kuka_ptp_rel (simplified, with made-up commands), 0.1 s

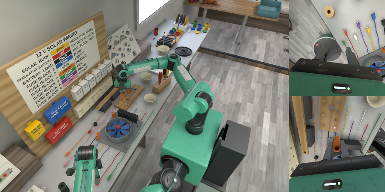R joints 100 46 -95 97 96 -92 121, 614 -249 181, 0 -1 -100, -94 -34 0, 21. L joints 115 74 -102 131 103 -96 -74, 408 335 209, 0 1 -100, 76 -65 -1, 56. Torso joints 589. Base. Camera 14 584 1160, 33 -63 -70, -88 -47 1

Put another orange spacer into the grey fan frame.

R: PTP_REL {A1 0.40, A2 -1.72, A3 -0.47, A4 2.55, A5 0.42, A6 0.77, A7 0.02}
R: GRIP(11.1)
L: PTP_REL {A1 -0.13, A2 0.06, A3 -0.09, A4 0.04, A5 -0.17, A6 0.13, A7 -0.03}
SET_torso({t1 1.2})
